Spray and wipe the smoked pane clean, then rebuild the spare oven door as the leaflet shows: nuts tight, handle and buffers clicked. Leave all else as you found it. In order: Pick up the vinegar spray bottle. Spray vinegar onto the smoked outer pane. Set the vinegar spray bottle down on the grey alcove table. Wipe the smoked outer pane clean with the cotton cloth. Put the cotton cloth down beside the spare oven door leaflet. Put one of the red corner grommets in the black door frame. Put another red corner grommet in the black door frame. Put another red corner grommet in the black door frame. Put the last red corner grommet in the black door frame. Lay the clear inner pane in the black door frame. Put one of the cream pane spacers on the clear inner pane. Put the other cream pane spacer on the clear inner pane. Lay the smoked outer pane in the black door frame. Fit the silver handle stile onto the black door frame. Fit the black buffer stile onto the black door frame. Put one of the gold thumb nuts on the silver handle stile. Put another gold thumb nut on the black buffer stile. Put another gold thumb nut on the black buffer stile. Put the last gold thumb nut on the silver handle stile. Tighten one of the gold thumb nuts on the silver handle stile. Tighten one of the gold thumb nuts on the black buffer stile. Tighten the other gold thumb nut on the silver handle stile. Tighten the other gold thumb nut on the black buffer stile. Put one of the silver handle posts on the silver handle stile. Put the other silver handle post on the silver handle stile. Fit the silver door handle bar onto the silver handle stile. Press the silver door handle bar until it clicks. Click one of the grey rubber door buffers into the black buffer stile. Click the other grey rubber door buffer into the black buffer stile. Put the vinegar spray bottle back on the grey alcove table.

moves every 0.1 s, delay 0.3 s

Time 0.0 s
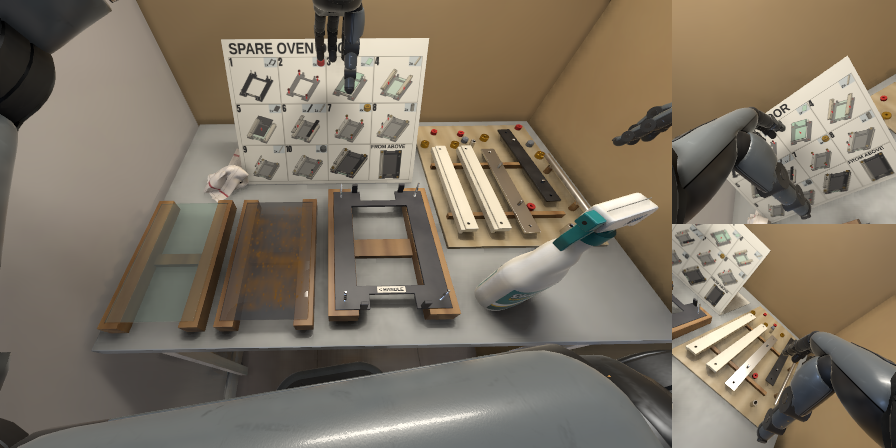C555 R615558323500600500485500599096t517487622i529606624m506607625r482607621e622569233 L503548374500600500515500401096t517513622i529394623m506393625r482393621e430514303

hold
B496500500
B487500500
B475500500
B463500500
B453500500
B446500500
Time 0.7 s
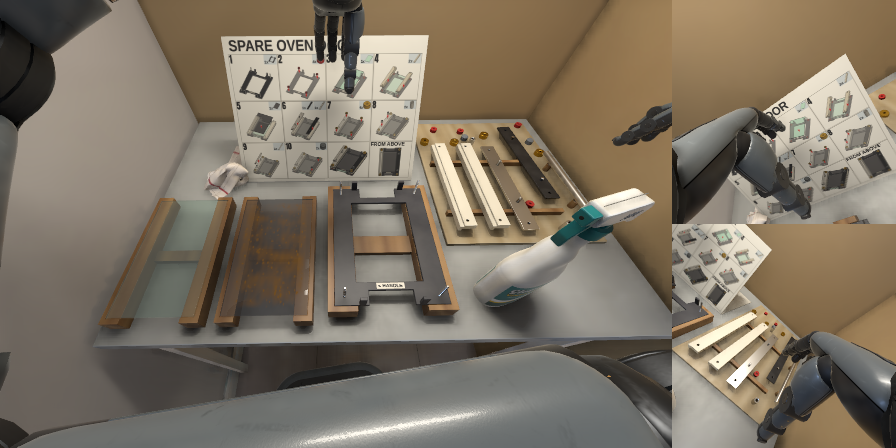C555 R615558323500600499485501599096t517487622i529606623m506607625r482607621e622569232 L503549374500600499515499401096t517513622i529394623m506393625r482393621e431514302

B440500500
B437500500
B437500500
B440500500
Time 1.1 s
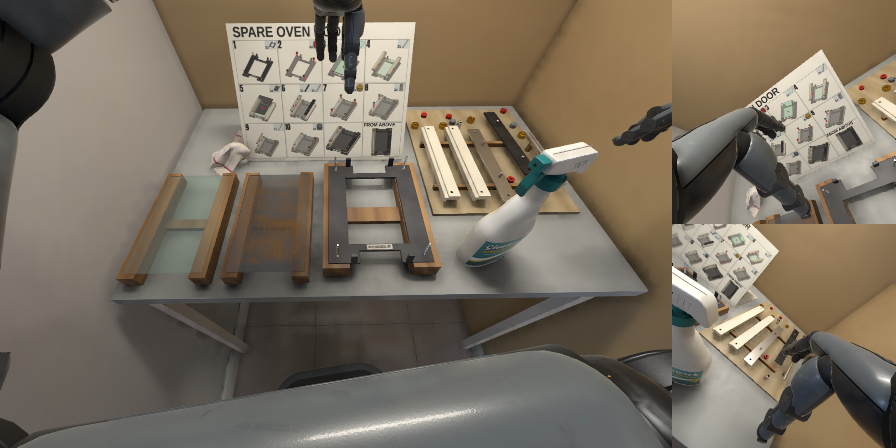C555 R615558323500600499485500599096t517487622i529606623m506607625r482607621e622569233 L503548374500600500515500401096t517513622i529394623m506393625r482393621e431514303

B445500500
B452500500
B462500501
B473500501
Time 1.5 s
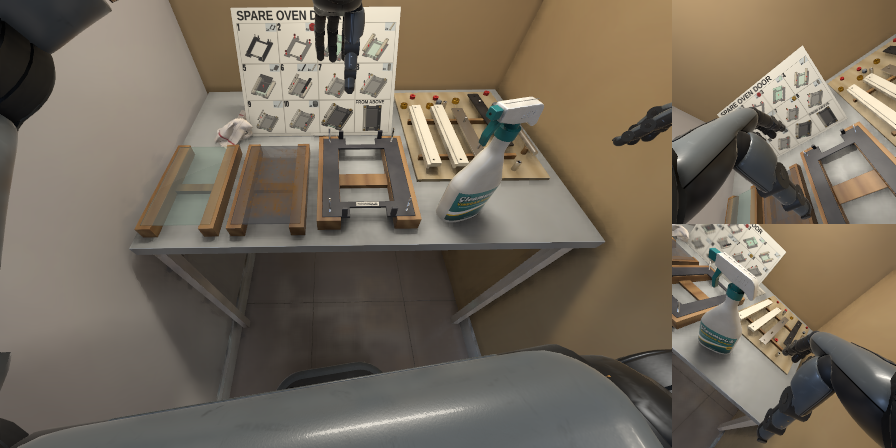C555 R615558323500600500485500599096t517487622i529606623m506607625r482607621e622569234 L503548374500600500515500401096t517513622i529394623m506393625r482393621e430514304

B486500500
hold
hold
hold
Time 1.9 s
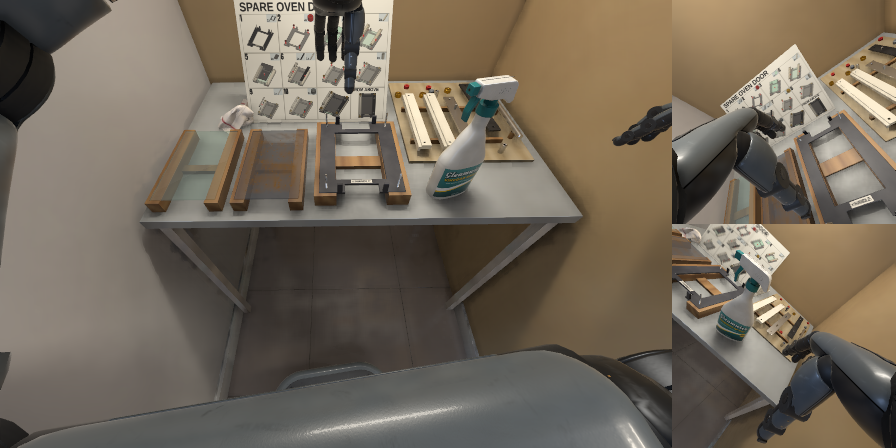C555 R615557323499600500485500599096t517487622i529606623m506607625r482607621e622569234 L503548374500600501515501401096t517513622i529394623m506393625r482393621e430514304

hold
hold
R496496509t500505501i499495501m500494500r500495500
R491492523500499500500t500511502i499489501m500489500r501489500
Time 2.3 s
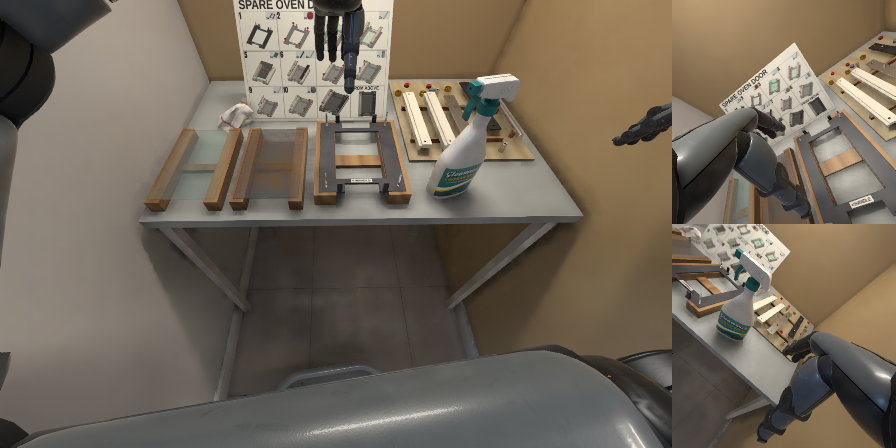C555 R615558323500600500485500599096t517487622i529606623m506607625r482607621e622569233 L503548374500600500515500401096t517513622i529394623m506393625r482393621e430514303

R485486537500497500500i499489501m500488500r501488500
R480480547500496500500t500512500i499488500m500488500r501489500
R477477553500497500500t500504500i500499500m500499500r500495500
R476477556501497500500t500516501i499492501m500497500r500495500
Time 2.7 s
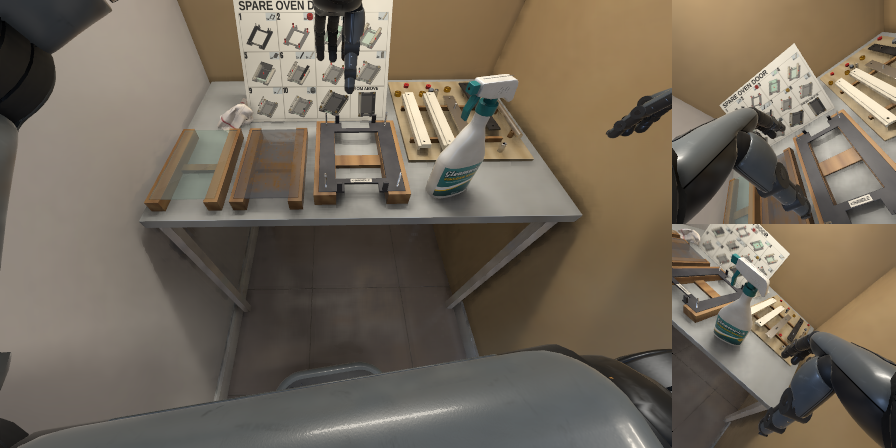C555 R611554332499600499483501599083t517496624i528596625m506597625r483597621e625563240 L503548374500600500515500401096t517513622i529394623m506393625r482393621e430514303

R476477557502496500500t500502500i500497500m500496500e496438534 L499500500
R475478556501496500500t500507500m500497500r500497500
R474478552501497500500t501518498i499491500m500494500
R473479544502497500500t500499500i500500499m500499500
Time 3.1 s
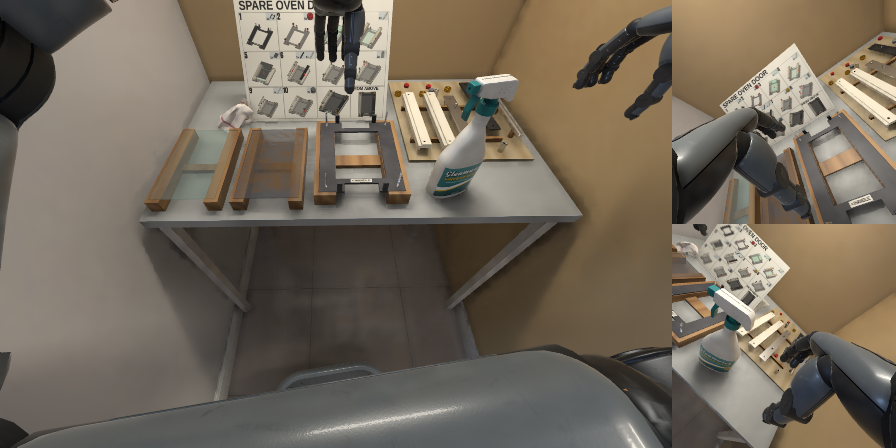C555 R601544356500600498478502597064t517509625i527588625m506591625r484590621e626539257 L503548374500600500515500401096t517513622i529394623m506393625r482393621e430514303

R466484525502497500500t500493500i500502500m500499500
R459490504502497500500
R454495484502497501500i500502500
R454498472501497501500
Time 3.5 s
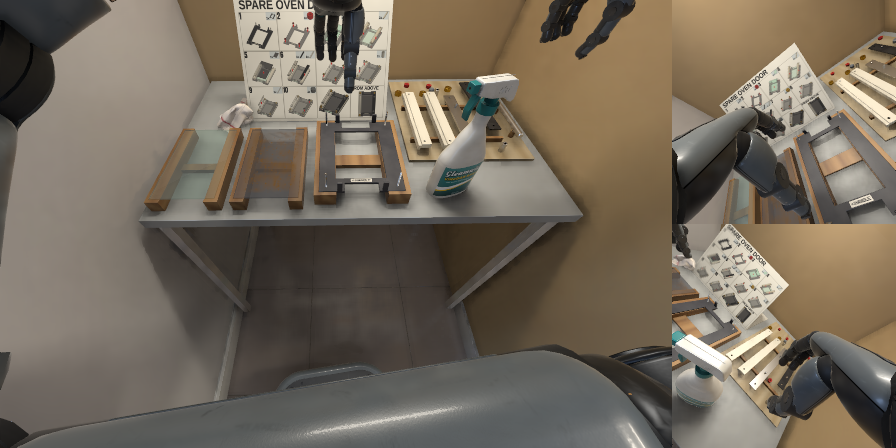C555 R589536374500600498473502596059t517511624i527586625m506588625r484589621e615510267 L503548374500600500515500401096t517513622i529394623m506393625r482393621e431514303

R463499474
R474499483500499500500
R486500492500499500500
hold
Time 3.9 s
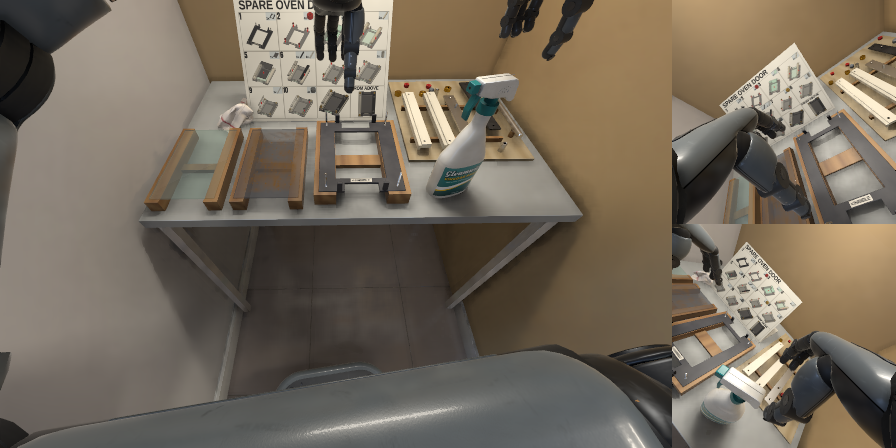C555 R570535365500600500469500595066t517505624i527588625m506588625r484589621e617513265 L503548374500600500515500401096t517513622i529394623m506393625r482393621e430514303

hold
hold
R499510499
R498519498
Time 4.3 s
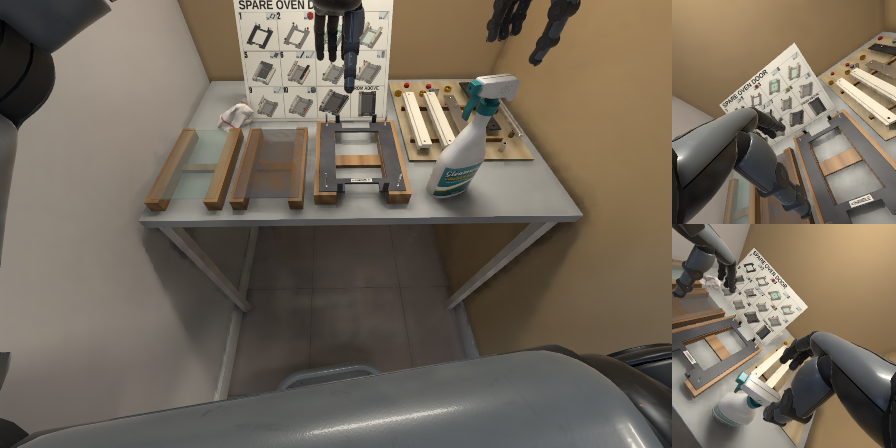C555 R567535363500600500469500595066t517505624i527588625m506588625r484589621e617513265 L503548374500600500515500401096t517513622i529394623m506393625r482393621e430514303

R499523499
R500522499
R499520498
R499517498
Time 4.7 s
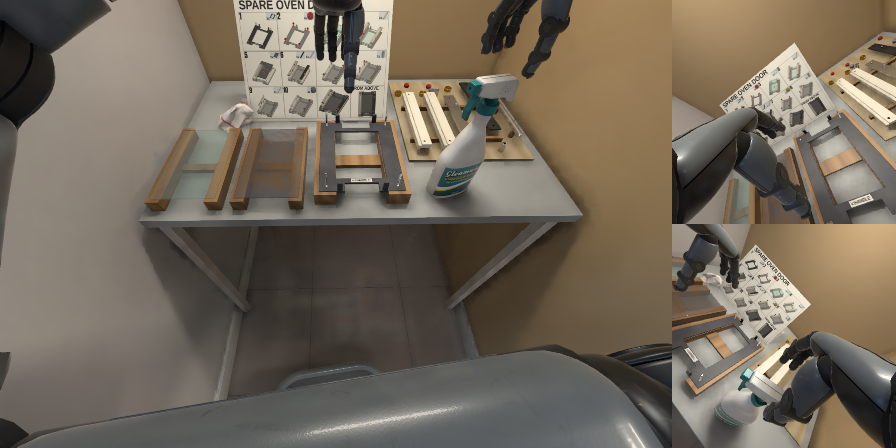C555 R566541362500600500469500595066t517505624i527588625m506588625r484589621e619517264 L503548374500600500515500401096t517513622i529394623m506393625r482393621e431514303

R499515499
R499513499
R500508499
hold
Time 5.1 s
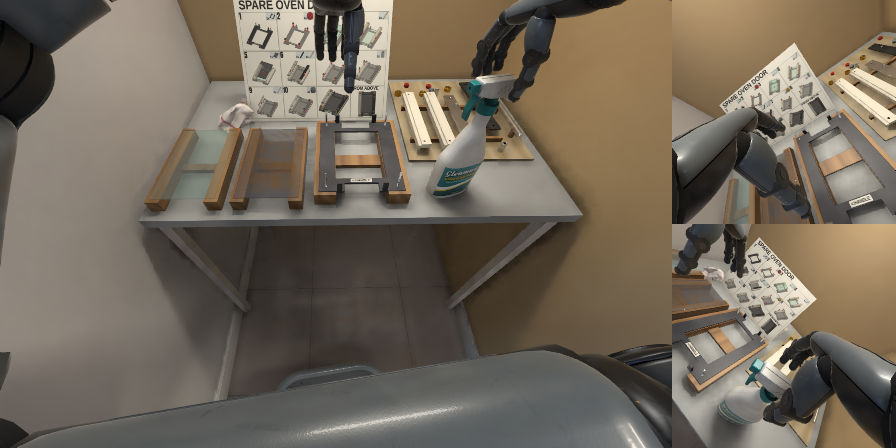C555 R566549362500600500469500595066t517505624i527588625m506588625r484589621e621521264 L503548374500600500515500401096t517513622i529394623m506393625r482393621e431514303

hold
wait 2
Rt500501500i500497500m500497500r500497500
R500500500t500503500i500495500m500495500r500495500
Rm500495500
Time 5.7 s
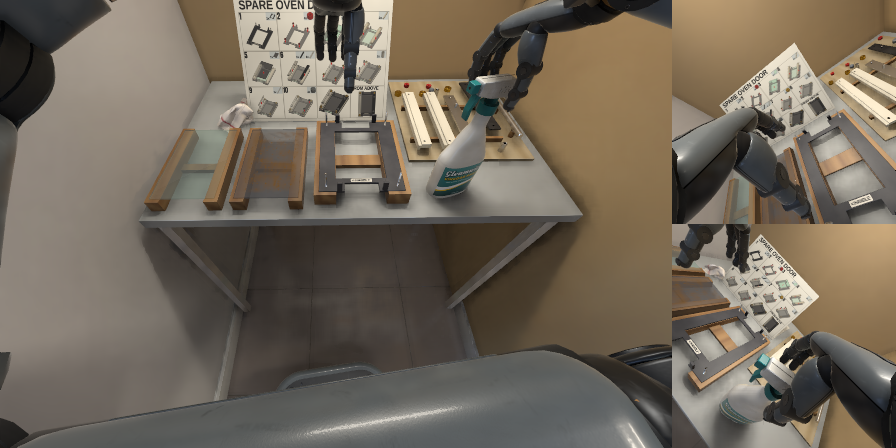C555 R566551361500600500469500595066t517505624i527588625m506588625r484588621e621522264 L503548374500600500515500401096t517513622i529394623m506393625r482393621e431514303

Ri500495500m500495500r500495500
Rt500503500i500495500m500495500r500495500
Ri500495500m500495500r500495500
Ri500495500m500495500r500495500
Rt500503500i500495500m500495500r500495500
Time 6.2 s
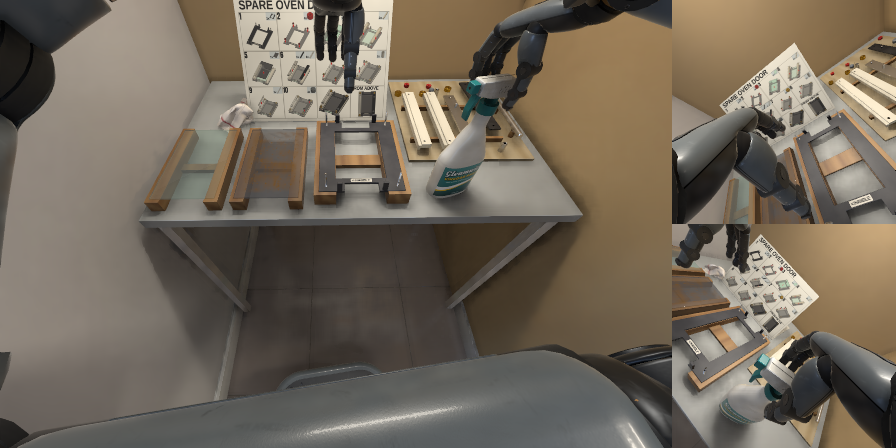C555 R566551361500600500469500595057t517508624i527582625m506582625r484583621e621522264 L503548374500600500515500401096t517513622i529394623m506393625r482393621e430514303

Ri500495500m500495500r500495500
Rt500504500i500495500m500495500r500495500
Rt500504500i500495500m500495500r500495500
Rt499505500i500495500m500495500r500495500
